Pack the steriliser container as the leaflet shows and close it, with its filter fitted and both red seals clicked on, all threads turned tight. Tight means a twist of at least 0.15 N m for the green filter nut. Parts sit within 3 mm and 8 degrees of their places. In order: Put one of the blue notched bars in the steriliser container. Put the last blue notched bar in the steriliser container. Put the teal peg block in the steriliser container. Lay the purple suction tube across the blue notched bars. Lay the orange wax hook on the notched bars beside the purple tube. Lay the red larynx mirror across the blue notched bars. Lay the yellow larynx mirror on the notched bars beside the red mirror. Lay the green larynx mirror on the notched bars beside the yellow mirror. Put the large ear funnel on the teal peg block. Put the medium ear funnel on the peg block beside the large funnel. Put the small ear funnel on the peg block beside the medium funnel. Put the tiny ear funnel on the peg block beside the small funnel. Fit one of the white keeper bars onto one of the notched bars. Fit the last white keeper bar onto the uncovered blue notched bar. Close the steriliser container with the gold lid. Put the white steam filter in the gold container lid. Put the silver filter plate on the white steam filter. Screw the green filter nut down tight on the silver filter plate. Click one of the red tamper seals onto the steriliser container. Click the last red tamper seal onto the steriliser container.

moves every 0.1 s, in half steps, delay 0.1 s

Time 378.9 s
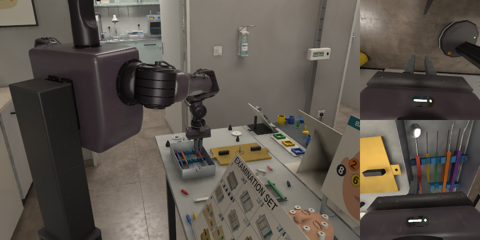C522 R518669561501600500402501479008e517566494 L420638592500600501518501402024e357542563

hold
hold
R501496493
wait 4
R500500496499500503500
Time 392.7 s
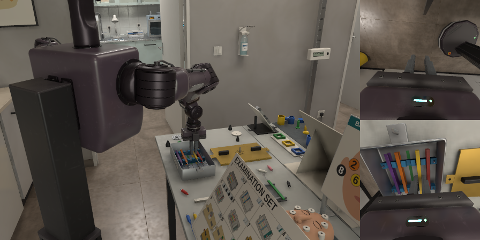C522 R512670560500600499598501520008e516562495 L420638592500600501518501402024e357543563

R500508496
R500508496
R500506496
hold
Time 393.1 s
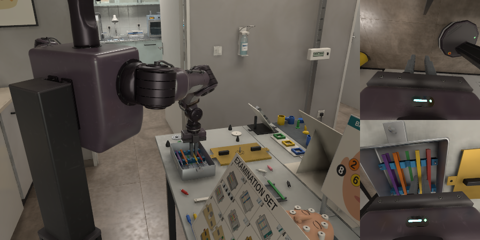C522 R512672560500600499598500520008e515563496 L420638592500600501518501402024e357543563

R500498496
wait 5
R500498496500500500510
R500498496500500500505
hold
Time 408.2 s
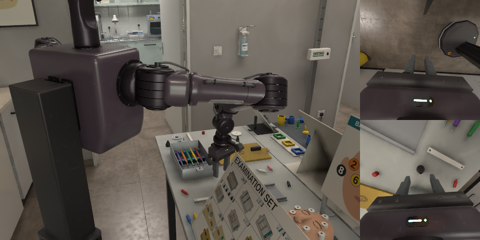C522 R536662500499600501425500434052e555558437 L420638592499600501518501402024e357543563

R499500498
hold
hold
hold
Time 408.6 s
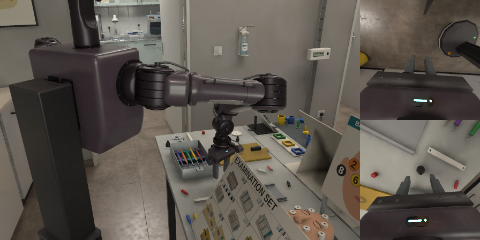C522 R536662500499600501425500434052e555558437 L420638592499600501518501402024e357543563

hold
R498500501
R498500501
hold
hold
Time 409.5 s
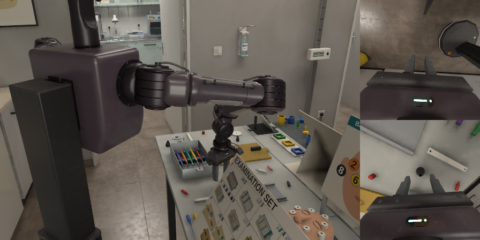C522 R535667500500600500425500434052e555561438 L420638592499600501518501402024e357543563

R500536496
R500526496
R499514498
R499508498
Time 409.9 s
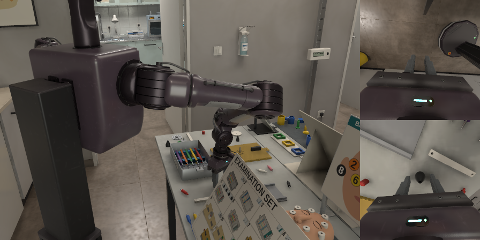C522 R536674499500600500424500434052e554564440 L420638592499600501518501402024e357543563

hold
hold
R499498498500502500460
R499498498500502500460
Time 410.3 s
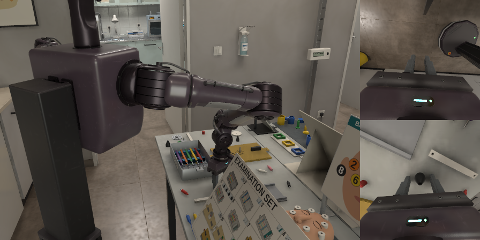C522 R536675499500600500424500435052e554564440 L420638592499600501518501402024e357543563

R499500498500500500460
hold
R499498498500500500460
R499498498500500500470
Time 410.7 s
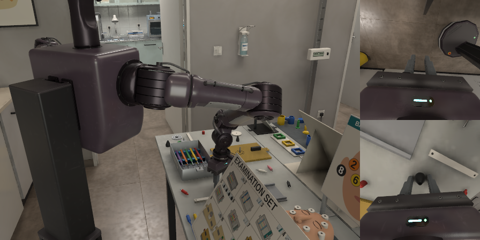C522 R536675499500600500424500435029e554564440 L420638592499600501518501402024e357543563

hold
hold
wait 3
R501470497
R501440497
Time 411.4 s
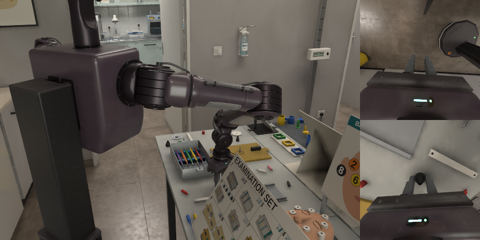C522 R536673499500600500424500435029e554563439 L420638592499600501518501402024e357543563

R498418501e507462490
R494412507498496501500
R489430525498472501500
R481458541497446503500
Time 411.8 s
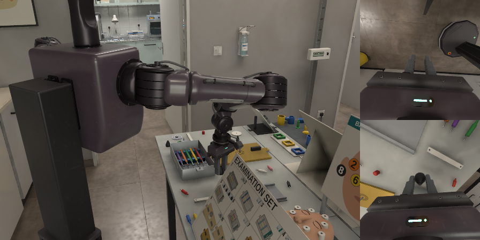C522 R535656502500600500430500428029e555556438 L420638591499600501518501402024e357542563

R474478560495428504500
R472492570495420502500
R470500570494418501500e471488596
R471500568496420500500e465486593
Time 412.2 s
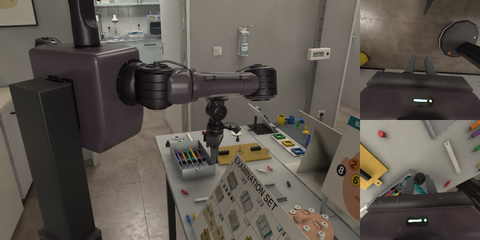C522 R529653517499600495481494402029e551554456 L420638592499600501518501402024e357543563

R474498555497434499500e465490579
R482500539498450501500
R491504519500472500500
R497504508500490500500
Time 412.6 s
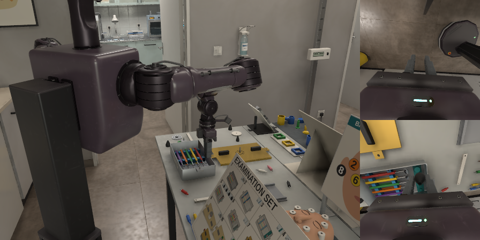C522 R525654527501600492520492402029e546552468 L420638592500600501518501402024e357543563

R500504500
hold
hold
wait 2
R500498496
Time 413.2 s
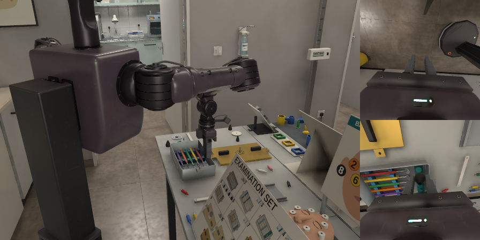C522 R525654527501600492521492402029e545553469 L420638592500600501518501402024e357543563

hold
R502498495
hold
R500500496500498500500
hold
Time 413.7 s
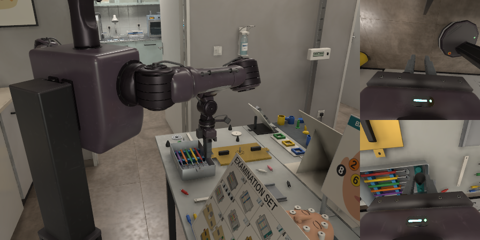C522 R525654527501600492521492402029e545553469 L420638592500600501518501402024e357543563

hold
R499510498
R499524498
R499532498
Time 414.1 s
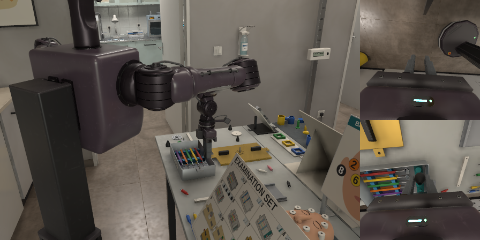C522 R525656527501600492521492403029e545554470 L420638592500600501518501402024e357543563

R501534497
R501534497
R500532496
R500526496
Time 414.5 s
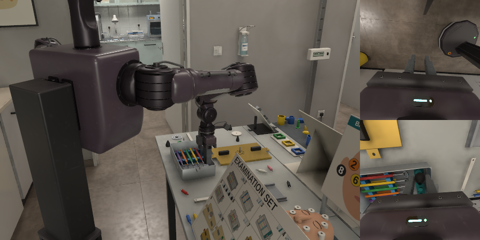C522 R525664527501600492521492403029e543558471 L420638592500600501518501402024e357543563

R500520496
R499512498
R499506498
hold
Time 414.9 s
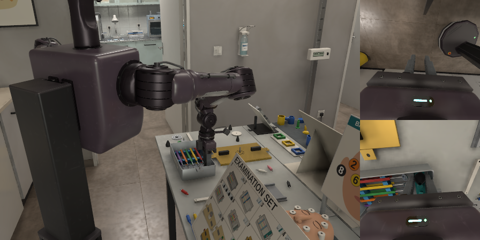C522 R525668527501600492521492403029e543560471 L420638592500600501518501402024e357543563

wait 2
R501500497
hold
R499504498
R499508498
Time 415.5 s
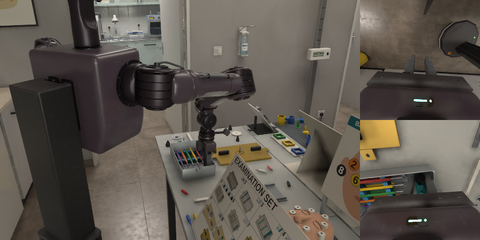C522 R525669527501600492521492403029e543561472 L420638592500600501518501402024e357543563

R501510497
R501510497
R501510497
R500510496
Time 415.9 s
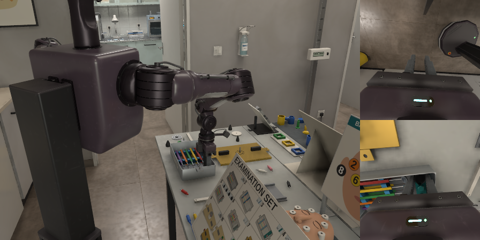C522 R525671527501600492521492403029e542562472 L420638592500600501518501402024e357543563

R498506496
R501498497
hold
R499500498
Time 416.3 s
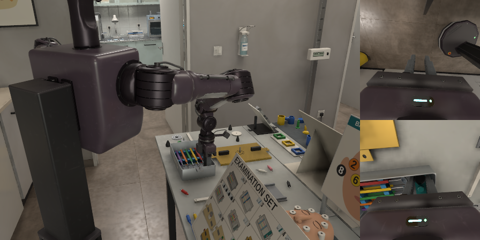C522 R525671527501600492521492403029e542562472 L420638592500600501518501402024e357543563

hold
hold
hold
R499498494
R501498493500500500510
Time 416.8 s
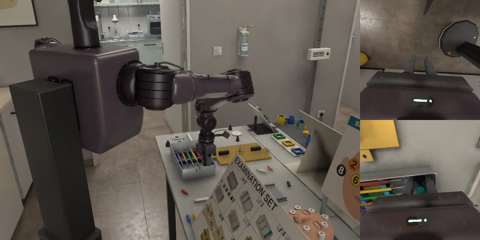C522 R525671527501600492521492403029e542562472 L420638592500600501518501402024e357543563

R502498495502500499504
R500496496
R500482496
R501460493498500501500
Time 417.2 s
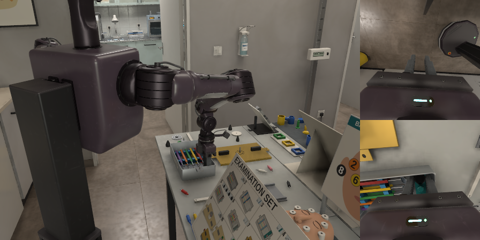C522 R525671527502600493522493403033e543561471 L420638592500600501518501402024e357543563

R501428497
R499408503
R497414528504502500500e499456512
R492434554507502501500e483454532
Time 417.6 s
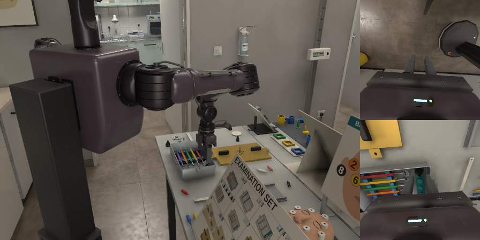C522 R525655528501600494521493402033e545552469 L420638592500600501518501402024e357543563

R491460568507504501500e473472543
R492482565507504501500e471492542
R494492544507502501500
R497496523
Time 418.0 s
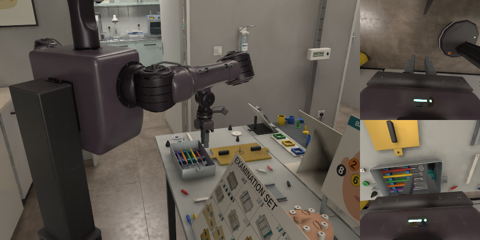C522 R523647542500600499519499402033e540548477 L420638592500600500518501402024e357543563

R500500504503500501500
hold
R501498497
hold
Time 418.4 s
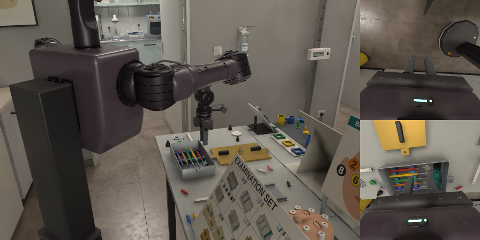C522 R523647544500600501519501402033e540549477 L420638592499600501518501402024e357543563

hold
B501506500
B503516500
B506527500
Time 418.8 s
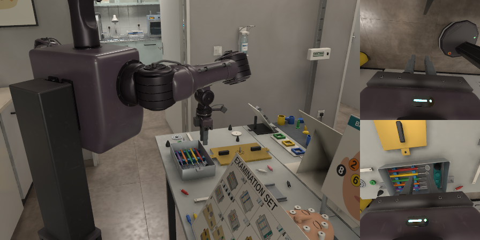C522 R522647545499600501519501402033e537549479 L419638592499600501518501402024e355543565

B508537500
B510545500
B511550500
B511553500
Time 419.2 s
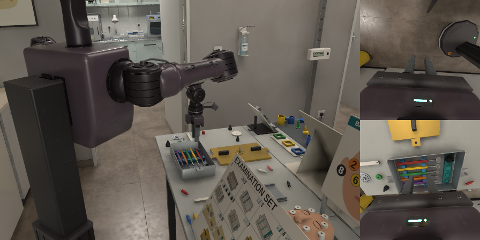C522 R510647558500600501519501402033e524549494 L407638606499600501518501402024e342543579

B511553500
R501498493 B510549499
B509544499
B508537500
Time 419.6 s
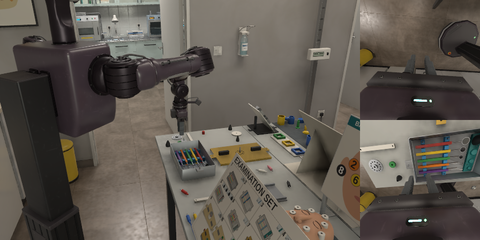C522 R494647575500600500519500402033e509549509 L391639623500600500518500402024e327543595

B506528500
B504517500
hold
hold
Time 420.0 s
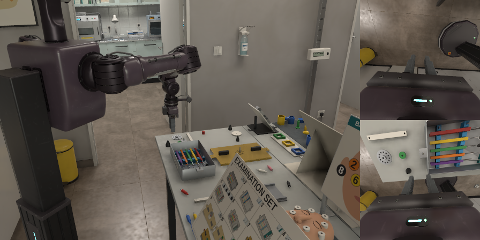C522 R486647583500600500519500402033e504549515 L383639631500600500518500402024e321543602

hold
hold
hold
hold
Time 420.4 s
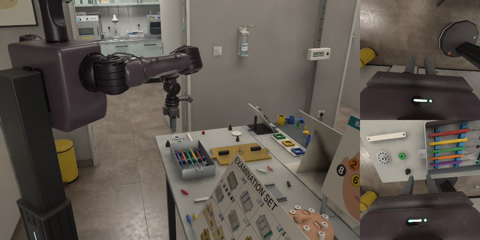C522 R488647582500600501518501402033e504549516 L385638630499600501517501402024e321543601

hold
hold
hold
hold
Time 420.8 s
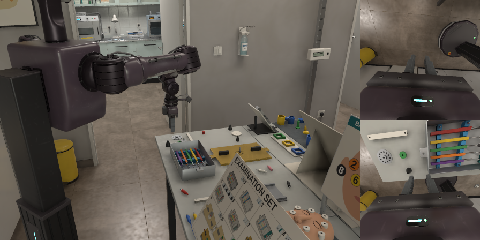C522 R487647583500600500519500402033e504549516 L384638631500600500518501402024e321543601

R490508516500500500515
R479520536
R471536548
R470544551
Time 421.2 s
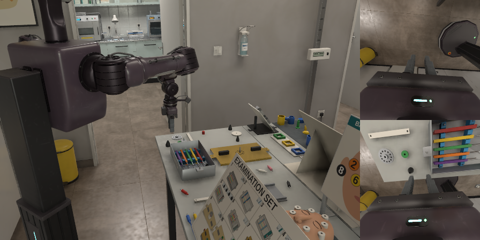C522 R484651588500600500519500402044e497552523 L384638630499600501518501402024e321543602

R479544536
R490536518
R497526503
R500514496
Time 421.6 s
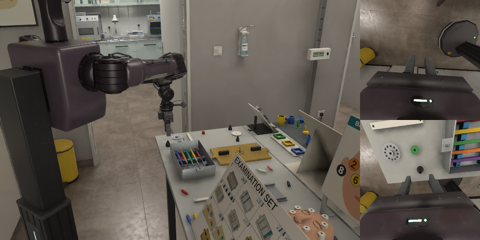C522 R480660596500600500519500402048e490558528 L384638631500600501518501402024e321543602

R500506496
hold
R499498498500498500500
hold
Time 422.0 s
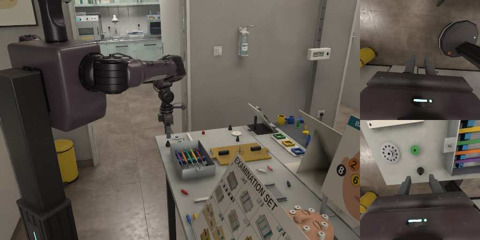C522 R480661595500600500519500402048e489559529 L384638631500600501518501402024e321543602

R500498496
R500502496
R499516494
R499532492
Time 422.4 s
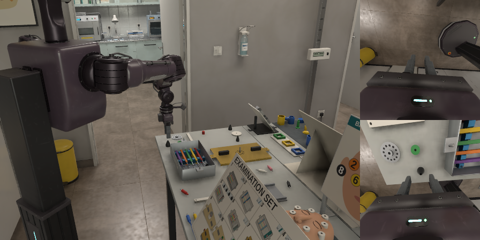C522 R480662596500600500519500402048e489560529 L384638630500600501518501402024e321543602

R501544493
R502546495500502500500
R500536496
R500526496
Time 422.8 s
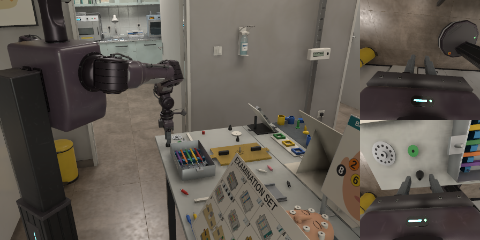C522 R480672595500600500519500402048e486566530 L384638631500600501518501402024e321543602

R500516496
R498508496
hold
hold
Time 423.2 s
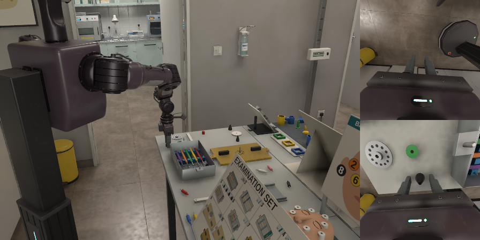C522 R480675595500600500519500402048e485568530 L384638631500600501518501402024e321543602

R500498496500500500460
R500498496500500500460
R500498496500500500460
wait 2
R500498496500500500464
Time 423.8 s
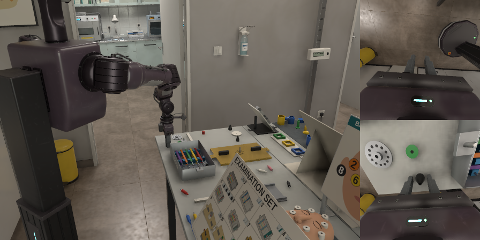C522 R480675595500600500519500402026e484568530 L384638631500600501518501402024e321543602

hold
hold
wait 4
R500466496
R501430493
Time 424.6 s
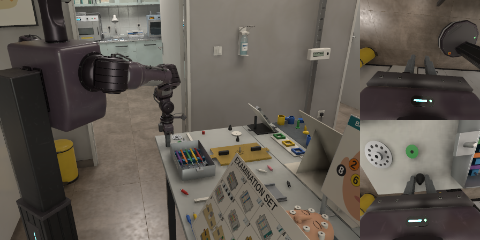C522 R480673595500600500519500402025e486566530 L384638631500600501518501402024e321543602

R505408487
R512406473e541440479
R529432443e557450457
R544466412498498501500e568470436
